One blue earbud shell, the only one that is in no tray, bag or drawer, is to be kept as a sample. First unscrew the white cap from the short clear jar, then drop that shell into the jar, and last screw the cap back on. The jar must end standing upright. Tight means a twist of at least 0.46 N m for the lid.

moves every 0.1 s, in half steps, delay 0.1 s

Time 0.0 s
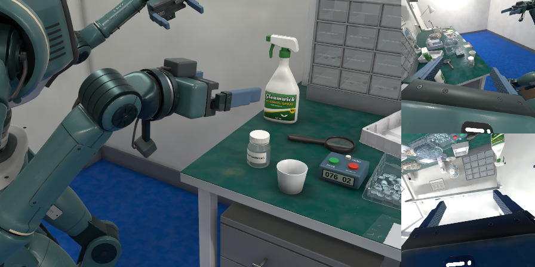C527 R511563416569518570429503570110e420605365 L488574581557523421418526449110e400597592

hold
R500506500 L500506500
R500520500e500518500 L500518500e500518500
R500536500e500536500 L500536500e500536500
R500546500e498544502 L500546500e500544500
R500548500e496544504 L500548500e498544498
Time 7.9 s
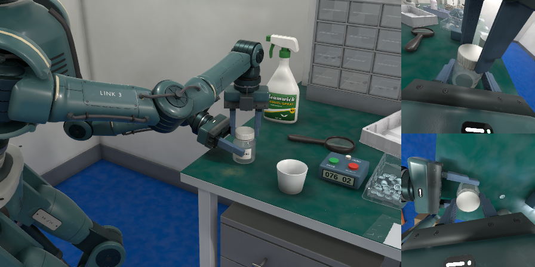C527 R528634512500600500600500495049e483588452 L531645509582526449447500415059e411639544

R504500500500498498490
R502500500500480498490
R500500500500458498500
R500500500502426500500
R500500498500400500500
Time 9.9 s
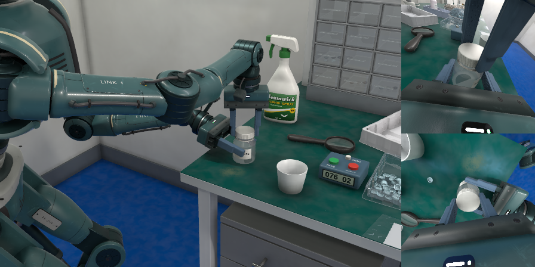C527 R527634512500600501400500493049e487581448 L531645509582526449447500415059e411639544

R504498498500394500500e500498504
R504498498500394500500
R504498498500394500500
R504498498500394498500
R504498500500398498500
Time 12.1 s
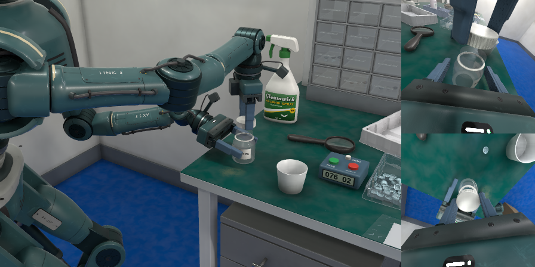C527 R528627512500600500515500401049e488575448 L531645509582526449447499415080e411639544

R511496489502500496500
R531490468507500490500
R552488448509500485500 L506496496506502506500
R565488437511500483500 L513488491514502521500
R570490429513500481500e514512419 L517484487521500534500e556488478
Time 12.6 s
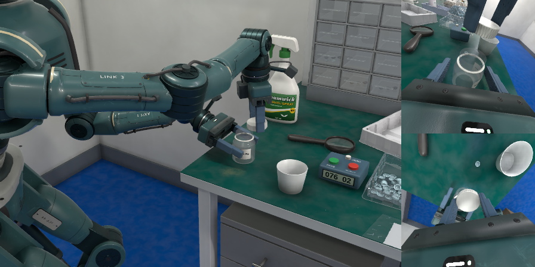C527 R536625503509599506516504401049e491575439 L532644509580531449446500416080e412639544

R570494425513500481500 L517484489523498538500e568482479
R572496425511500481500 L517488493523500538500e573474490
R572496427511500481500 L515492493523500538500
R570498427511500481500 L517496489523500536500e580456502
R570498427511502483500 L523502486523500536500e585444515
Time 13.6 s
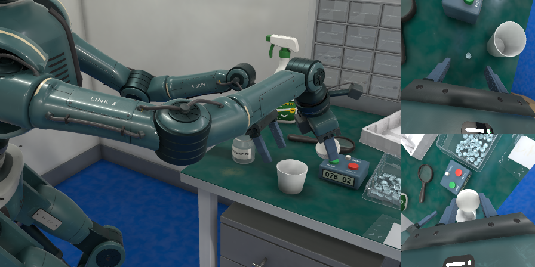C527 R570622468538589525519519404049e492579406 L548645500538589476447500415080e456612540

L521508490e521466490
hold
R500500500
L500500498500500500500
hold
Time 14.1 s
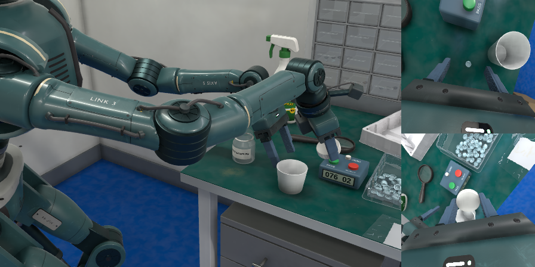C527 R570622468538589525519518404049e492579406 L552646498536591477447500415080e462603537

hold
L504518496500500500460
L509534493500500500460
L509532491500500500460
L506522494500500498460
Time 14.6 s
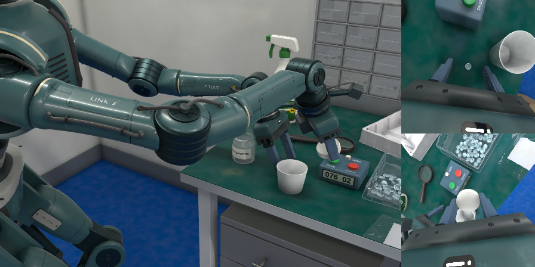C527 R570622468538589525519518404049e492579406 L553651496535591477447500415064e463602535

L502512496500500498468
hold
hold
hold
L500506504500500500497
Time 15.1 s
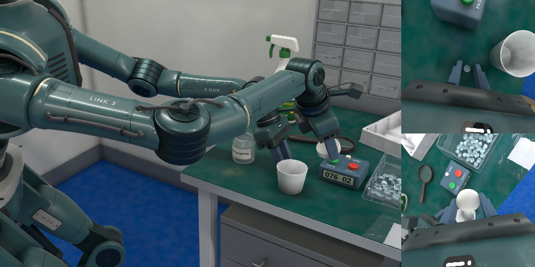C527 R570622468538589525519518404049e492579406 L554653496536591477447500415028e463602533

hold
L500506502500500502497
hold
L500506500500500500497
hold
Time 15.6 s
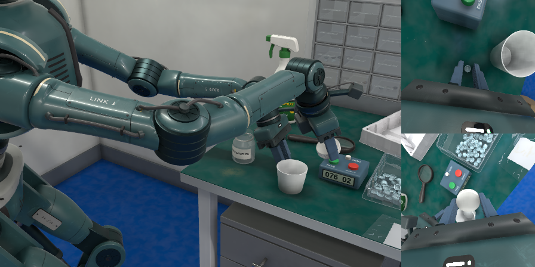C527 R570622468538589525519518404049e492579406 L554653496536591477447500415019e463602533

L498506500500500502497
hold
L498506500500500500497
hold
L498502500
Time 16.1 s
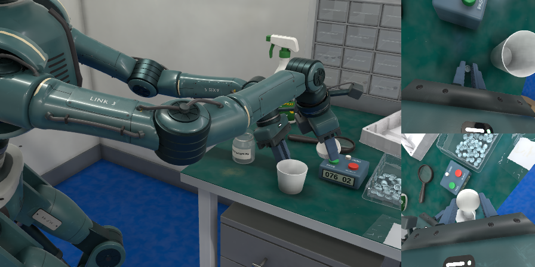C527 R570622468538589525519518404049e492579406 L554653496537590477447500415015e463602533

L496482500
L490454503498500500500
L479432510498500498500
L464428519498500496500
L454432527496502496500
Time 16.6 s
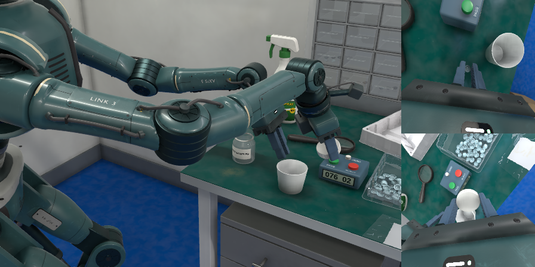C527 R570622468538589525519519404049e492579406 L550642498538590477447500415015e462603538

L443442532496502496500
L435456537e462532553
L431472539498500498500e456536549
L437490535496500498500
L450504528498500498500
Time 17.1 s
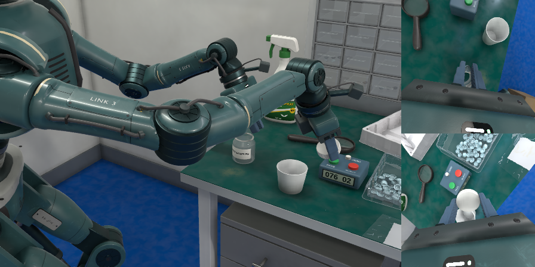C527 R570622468538589525519519404049e492579406 L534629507542587474447500415015e453611554

L473506516
hold
hold
hold
L500500500498500500540
L500500500498500500540
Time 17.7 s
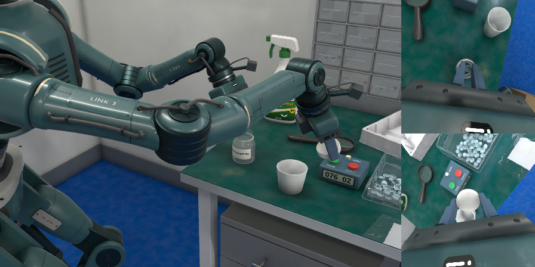C527 R570622468538589525519518404049e492579406 L529630510542587474447500415015e447615559

L500500500500500500540
L500500500502500500540
L500500500500500500540
L500500500500500500537
hold
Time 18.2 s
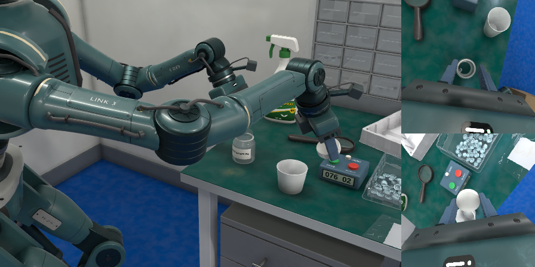C527 R570622468538589525519518404049e492579406 L529630510542587473447500415051e447615559

hold
hold
hold
R498500504 L500500500498500498500
R478502522496494504500 L504500496489500483500
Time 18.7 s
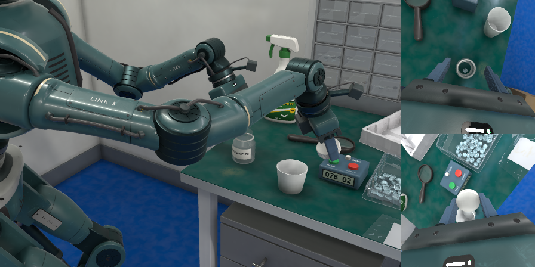C527 R570622468538589525519518404049e492579406 L529630510542587474447500415079e447615559

R456504545489486509500 L508500495480500470500
R439502564487482513500 L508500495477500464500
R430502571485480515500 L508504495477500462500
R428500573485478515500 L508512495477500462500
R428500575485478515500 L506520496477500464500
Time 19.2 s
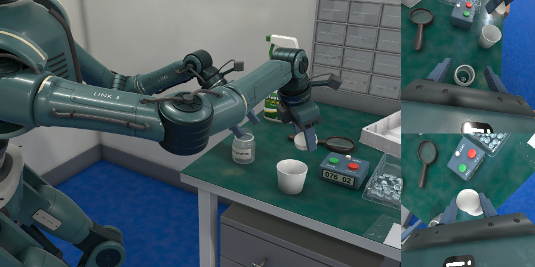C527 R558623481527594520530512405049e493578414 L531631509562567461447500415079e435623562

R428502573485478515500 L504530498477500464500
R428502573485478515500 L500542500477500464500
R428506573483478517500 L496552504479500466500
R430508571483476517500 L494552506482498473500
R439510562485478515500 L496532506491498485500
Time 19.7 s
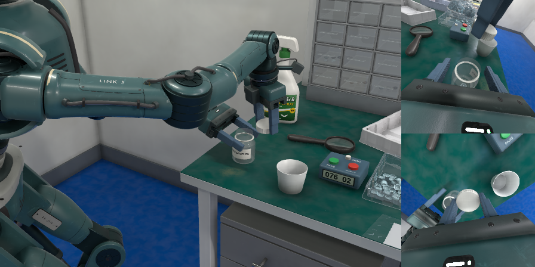C527 R538624501510599509549503413049e493575433 L531641508579534449446500416079e418632563

R450512546487482513500
R472508526493490508500 L500498500500500498500
R491502509
R500500500500500500500
hold
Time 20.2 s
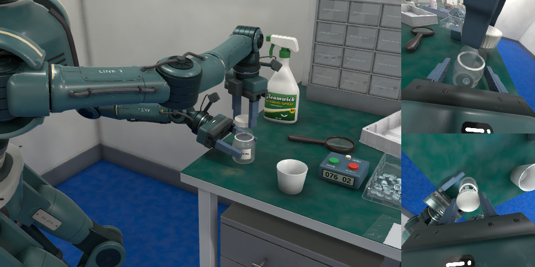C527 R527626512500600500560500420049e489574447 L531645509582526449447500415079e415632564

L500500500500500500460
L500500500500500500460
L500500500500500500460
L500500500500500500460
L500500500500500500460
L500500500500500500490
